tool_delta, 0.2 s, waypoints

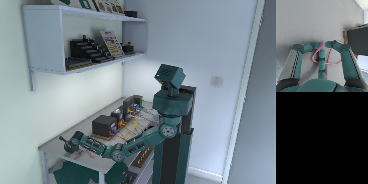R -405 811 1232, -1 63 78, 86 -39 32, 20, tips 0 -17 152, 16 9 152, -16 9 152. Base. Camera 1671, 1 30 95, 100 -4 0

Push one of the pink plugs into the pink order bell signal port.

R498499500496497503492t500504501i496498501m504498501 B501500500
